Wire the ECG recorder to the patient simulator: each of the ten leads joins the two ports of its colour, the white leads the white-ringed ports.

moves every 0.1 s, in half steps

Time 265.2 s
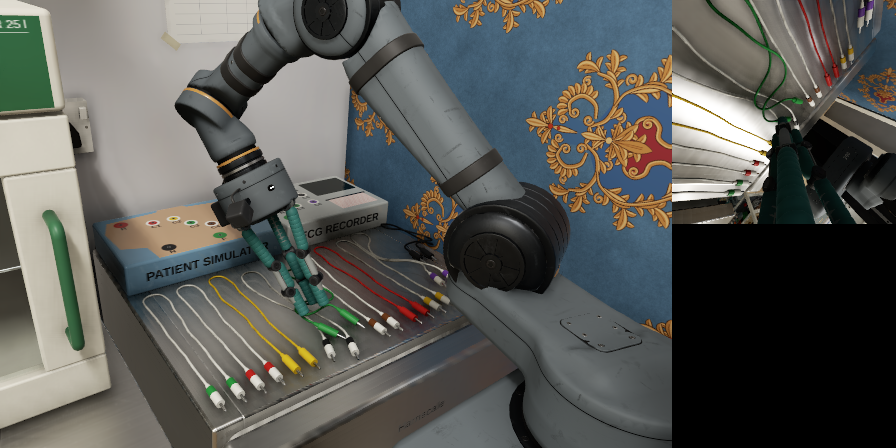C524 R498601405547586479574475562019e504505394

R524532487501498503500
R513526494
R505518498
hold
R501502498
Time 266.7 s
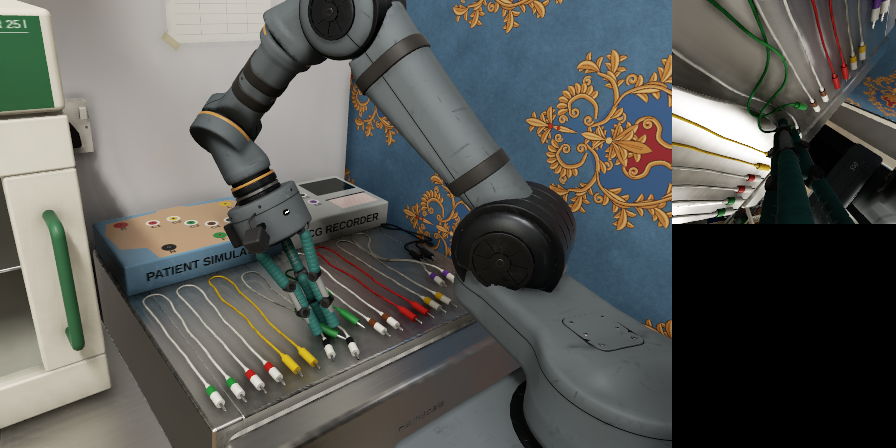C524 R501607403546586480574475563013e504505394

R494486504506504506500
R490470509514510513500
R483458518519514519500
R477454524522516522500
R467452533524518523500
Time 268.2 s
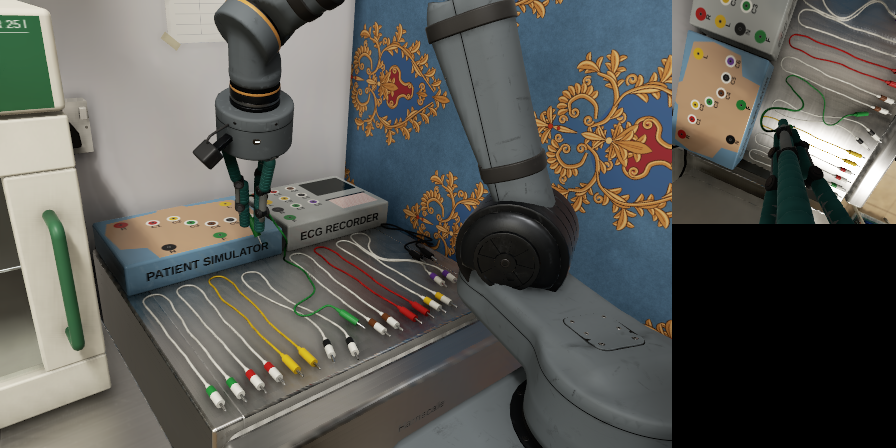C524 R473580432493595531599503515012e525490382

R450490553526516524500
R451498551526516524500
R455504546526516524500
R462510538528516524500
R471516528526516524500
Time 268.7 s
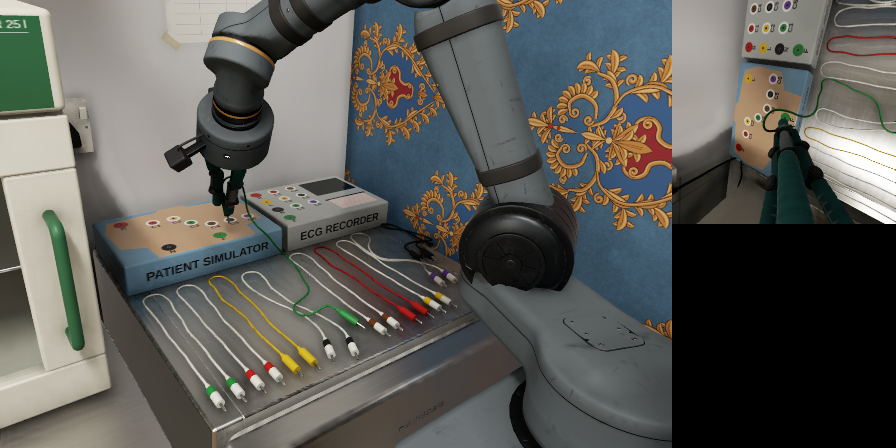C524 R460580446480582554597522502012e521492382

R480522521524516523500
R487524513521512520500
R492522506513506513500
R497518501
R500510500
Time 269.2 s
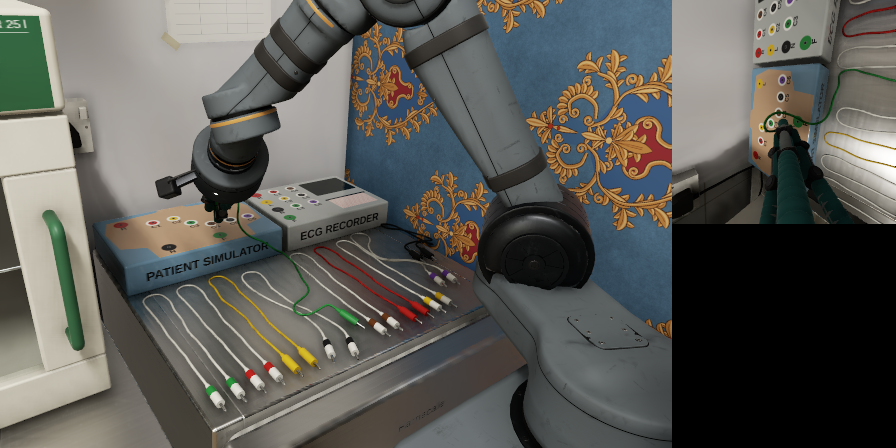C524 R457585449475570567593536497012e517496383

R500506500
R500502500
hold
hold
R503506503504500501500
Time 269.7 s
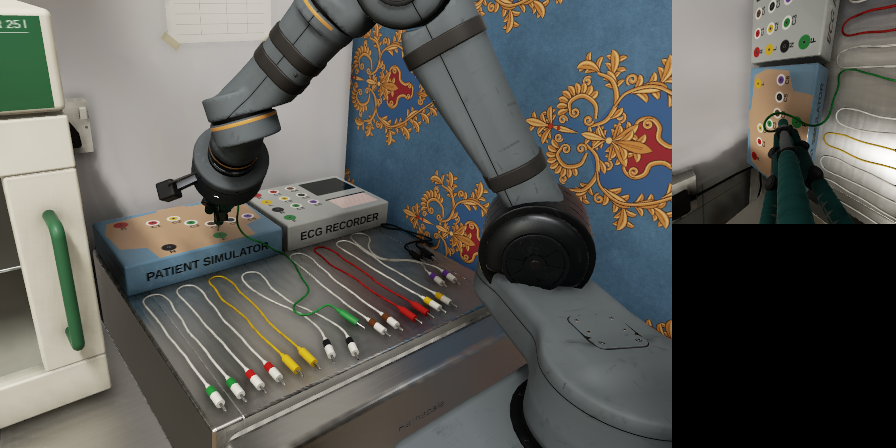C524 R457586449475569567593536498012e517496383

R506514506508500503500
R504514506
R501514503502500501500
R498512499
R499512497
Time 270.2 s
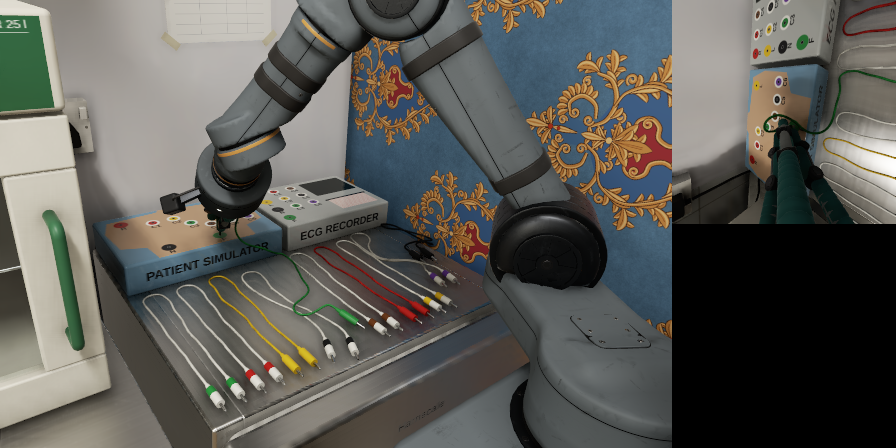C524 R457589450474567570593537499012e515499384

hold
hold
hold
R501516498
R501526498
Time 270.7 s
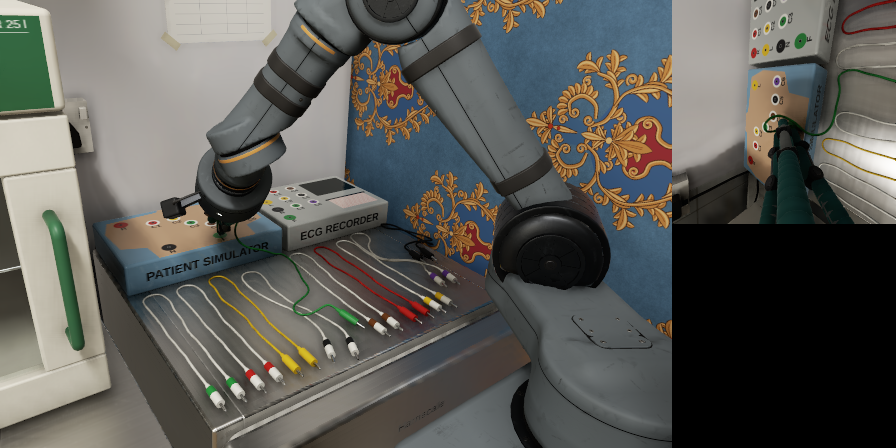C524 R457591450474566570593538499012e515500384

R499526497
R499528497
R500526500
R502522501
R501522503
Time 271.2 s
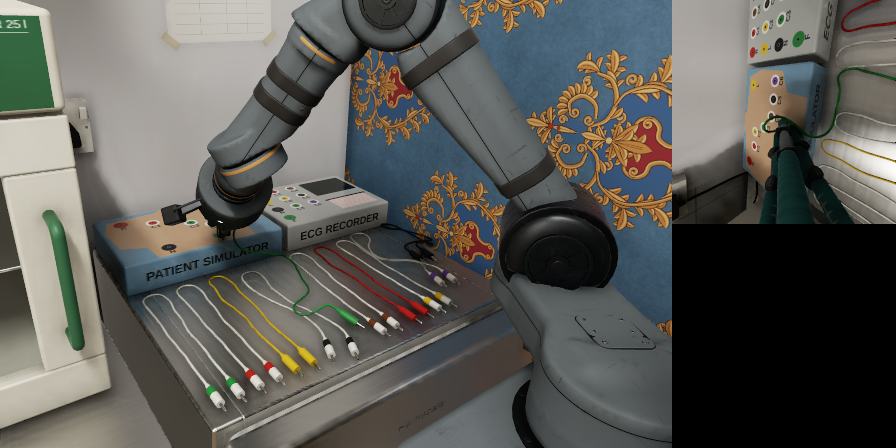C524 R457592450473565571592539499012e514502384

R499520502
R499510502
R500502500
R501500498
R501498498
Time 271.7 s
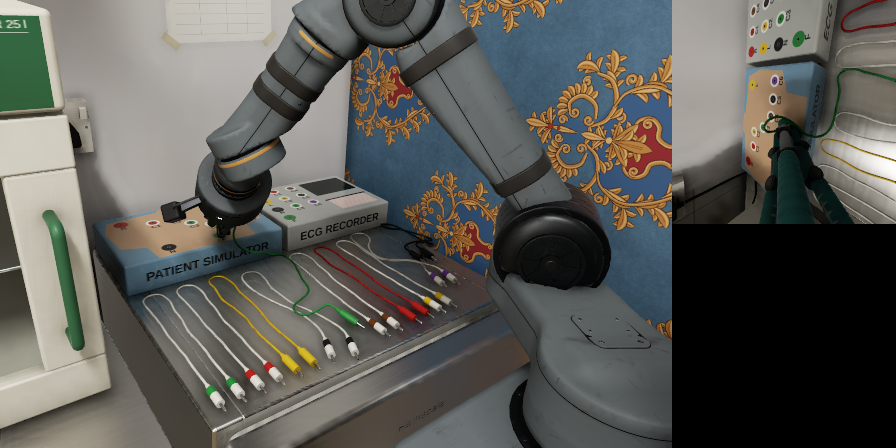C524 R457592450474567570593537499012e514501384

hold
hold
R501500498500500500510
R501500498500500500507
hold
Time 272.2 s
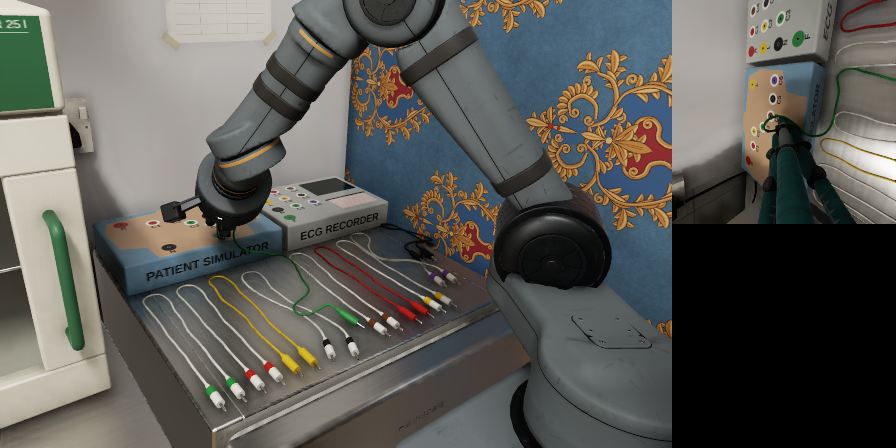C524 R457592449474567570593537499019e514501384

R500500500
R502492494
R507478486499498497500
R512466477492496493500
R520464473480494485500
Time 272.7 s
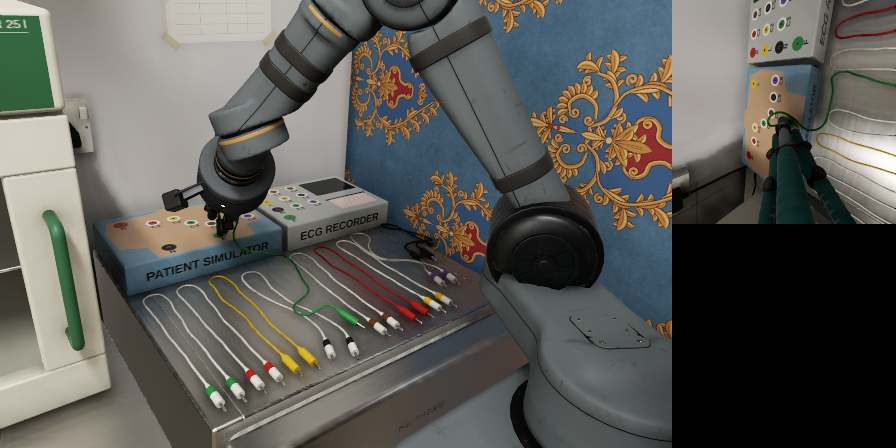C524 R459587446475571566594534499019e518497382

R522464467473490480500
R524464462473488480500
R531464460473488480500
R538466458471490479500
R544474458469490479500
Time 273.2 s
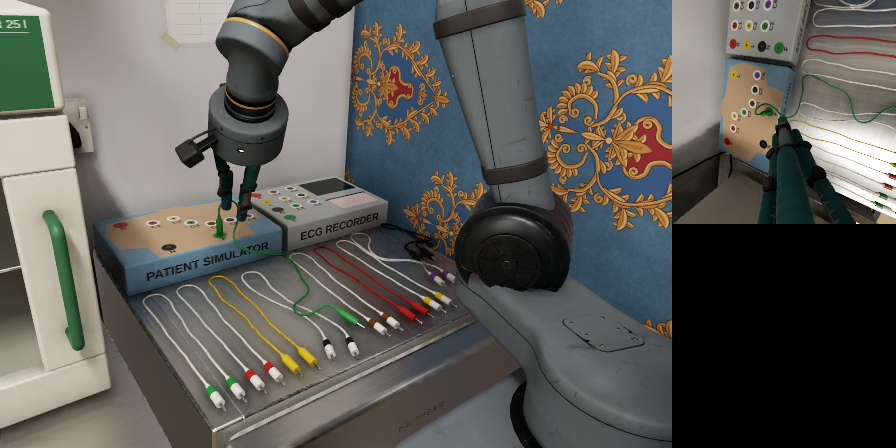C524 R468577435484589544599516503019e527488378

R548484459469488479500
R553492463471488479500
R556500466471488479500
R559510470471488479500
R560518472471488479500
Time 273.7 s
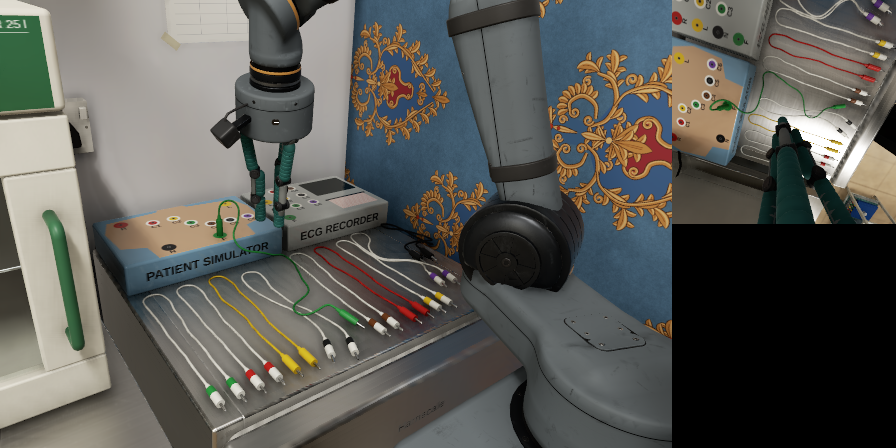C524 R483576426498598518599500513019e531488381

R559524476472490478500
R556530479472490478500
R551536482472490478500
R546540484471490479500
R541540485471488479500
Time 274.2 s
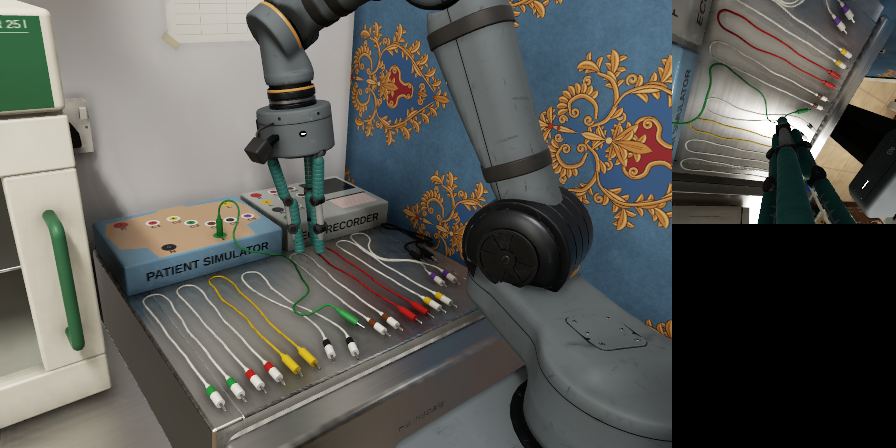C524 R497586420517598491596486525019e527492389

R532536488473488480500
R525532490473488480500
R518530491473488480500
R513524494479492482500
R508518494487494489500
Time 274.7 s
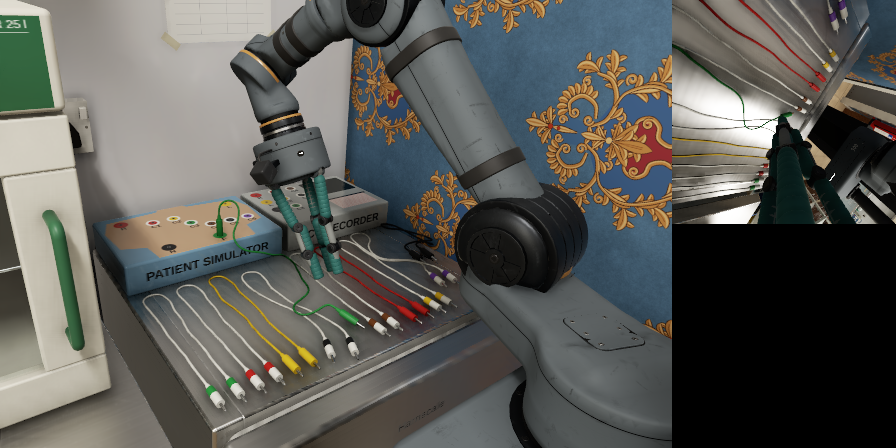C524 R502594418535589472589477539019e515502401

R504512495493496495500
hold
R502502501
hold
hold
hold
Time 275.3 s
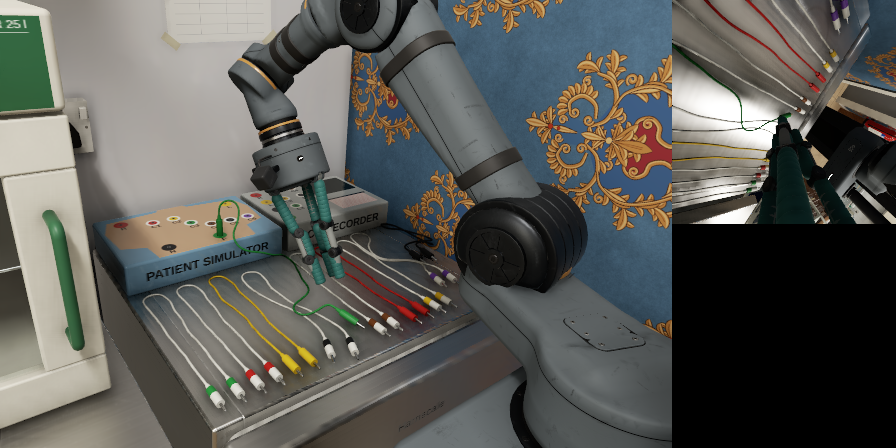C524 R503595417536588470589477540019e514504402

R510514491500496500500
R519526481502490501500
R522532478501486503500
R522534480501486503500
R517532487501490503500
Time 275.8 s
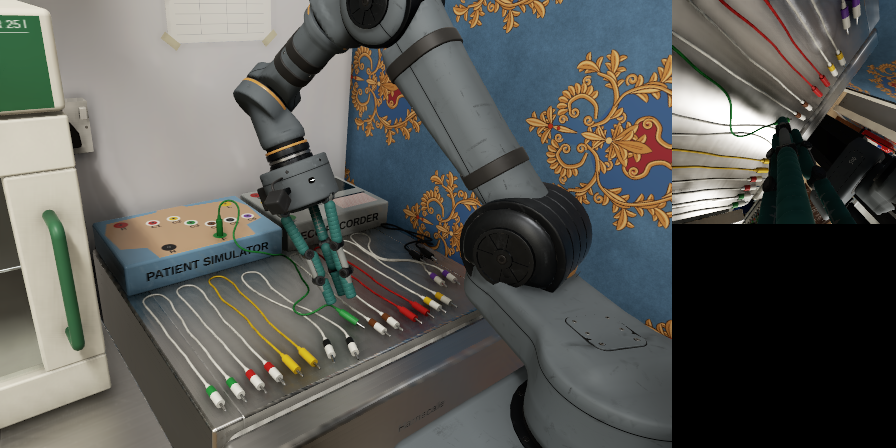C524 R508602413538589475585477548019e515502400

R511526491502494501500
R506520494500498500500
R501514496
hold
R500502500
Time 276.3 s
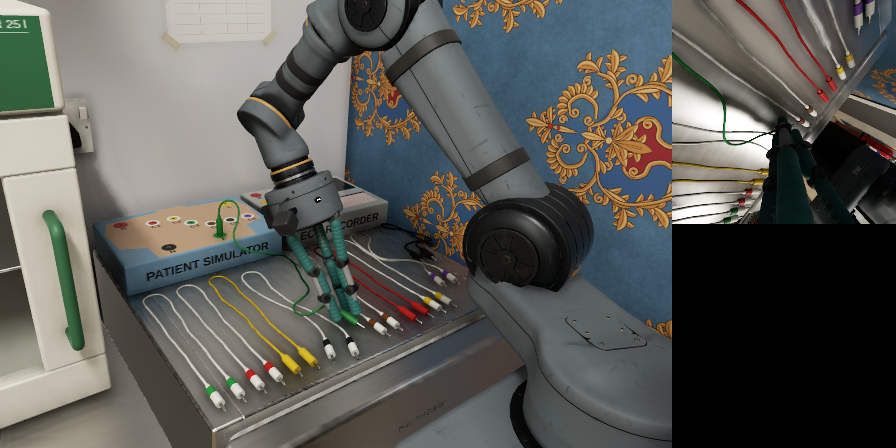C524 R509607411539589476583477550019e514503400

hold
hold
R500500500500500500480
hold
R500502500
hold
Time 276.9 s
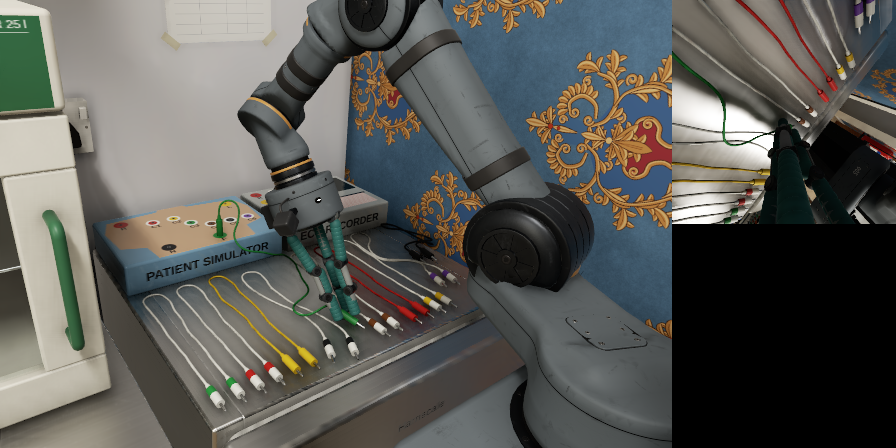C524 R509607411538589476584477550014e514503400

hold
R499498502501500503500
R497484508504498508500
R495468515507498515500
R491454526512498525500
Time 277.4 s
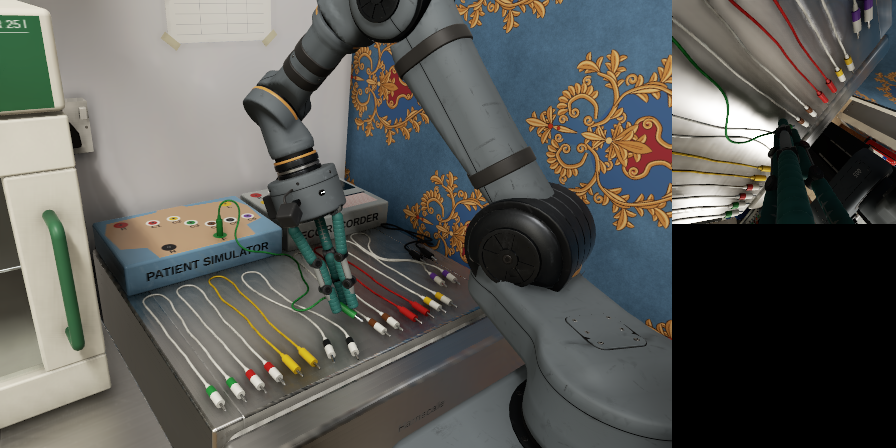C524 R508603413533592479584481550013e519500398

R487448538513496530500
R480448550515496531500
R477450562515496531500
R475454565515496531500
R476460568517496531500
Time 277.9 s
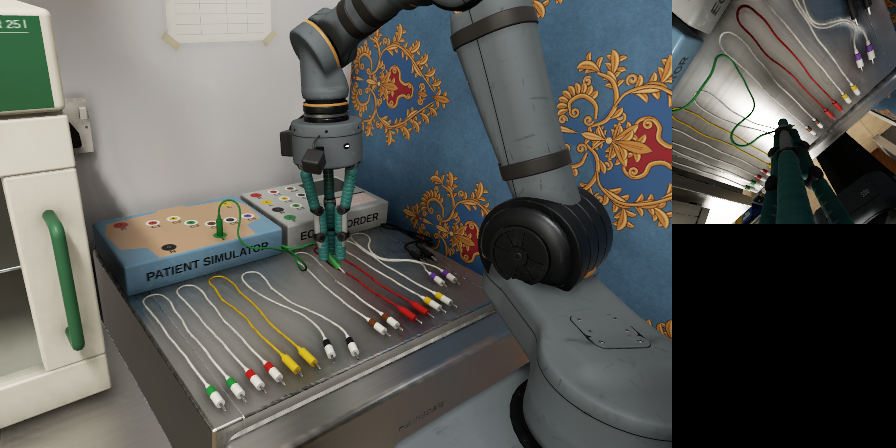C524 R503589427506600494585499552013e535492393

R475464572516496533500
R475468572516496533500
R474472576516496533500
R474476576516496533500
R473482579516496533500e536510525
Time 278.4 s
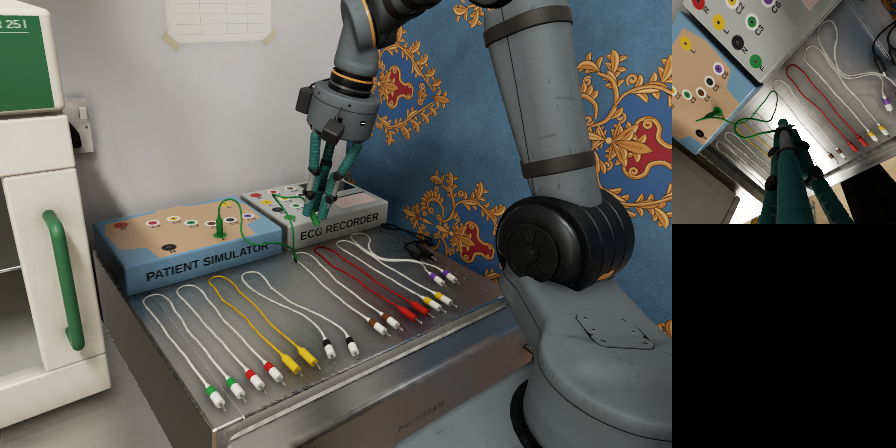C524 R496581448476597508581516557013e545491395

R473488579516496533500
R474494576516496533500
R473500573517496536500
R475510559517496536500
R482516547516498533500
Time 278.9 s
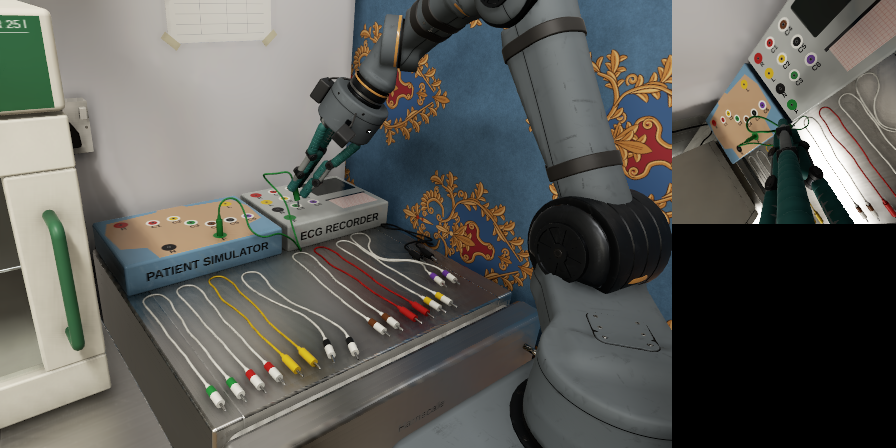C524 R489580468447583520571530563013e552497404

R488522534515498531500
R493526521514498526500
R499524510509498516500
R499518502
R496512499
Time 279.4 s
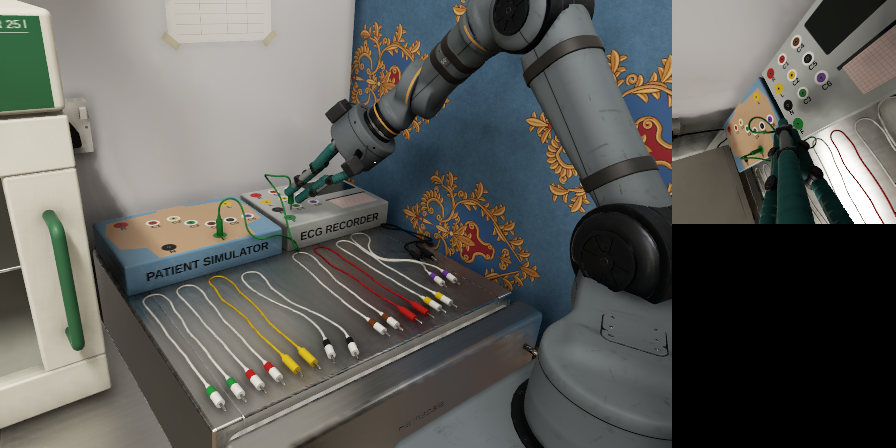C524 R488585473433569527564536568012e558503409

hold
R501502498
hold
R500502500
hold
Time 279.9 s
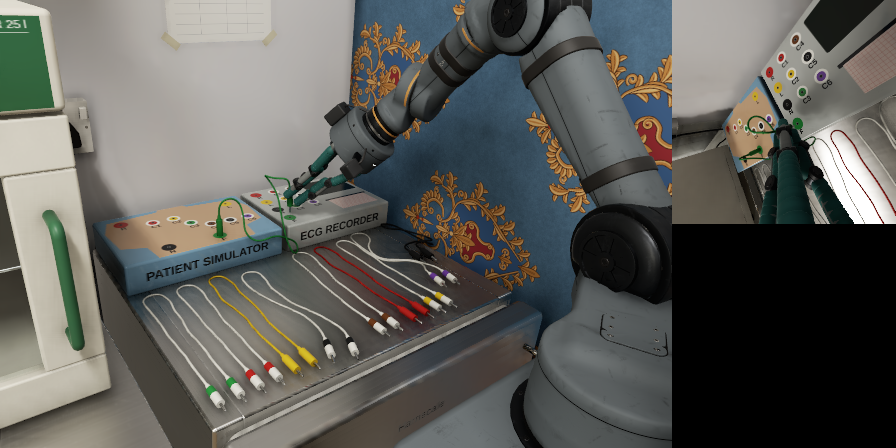C524 R487586473433570526564536568013e558504409

hold
hold
R502506501499500504500
R502514505498500506500
R501516504
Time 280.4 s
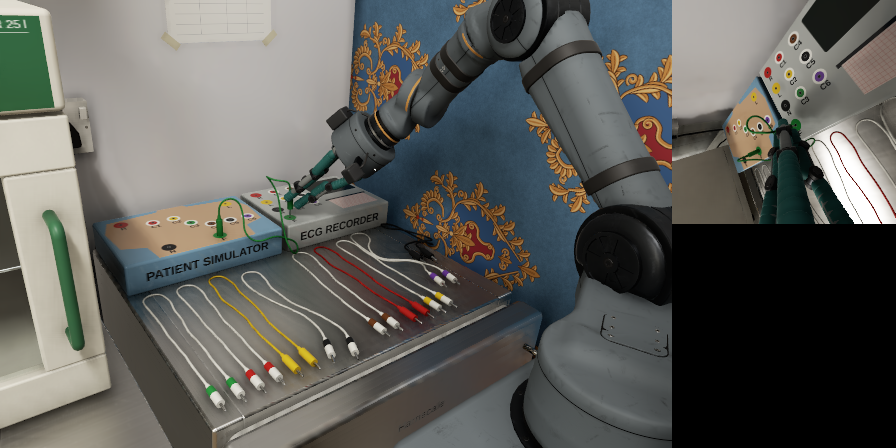C524 R488588474432568526563538567013e558505410

R500512500499500502500
R501512498
R501512498
hold
hold
hold
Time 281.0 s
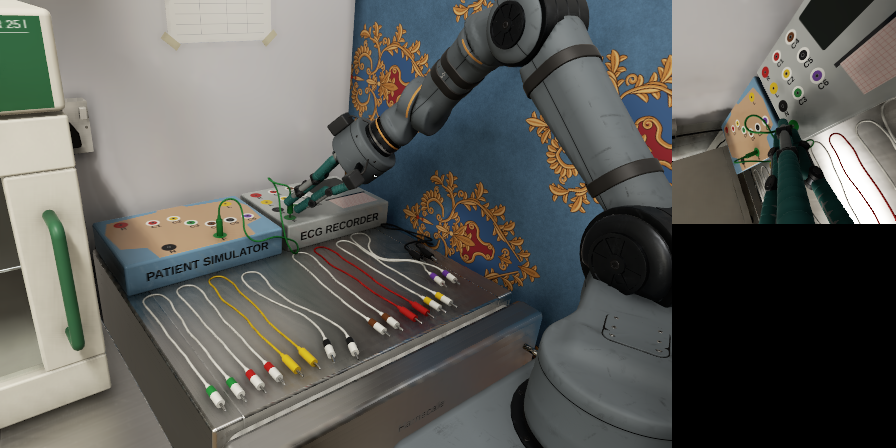C524 R488590474431567526563539567013e559507411

R500518500
R498526499
R499528497
R499532497499500497500
R500530500
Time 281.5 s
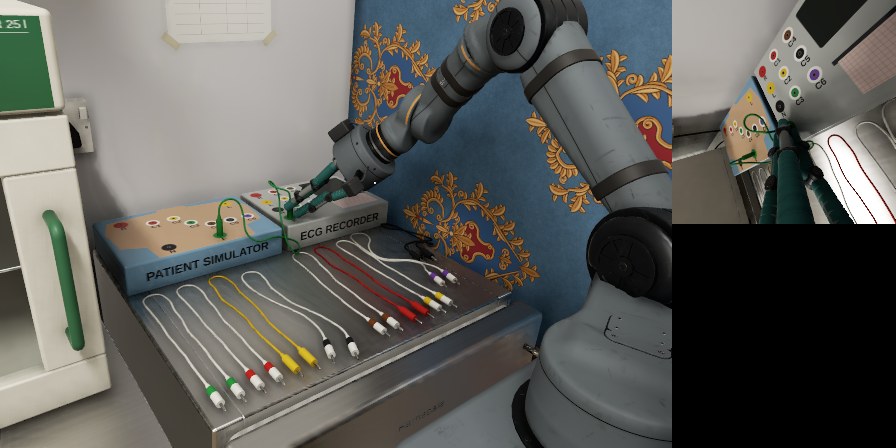C524 R488592474430566527563539568013e559509412

R499524502
R497524501
R496522501
R496512501
R498504499
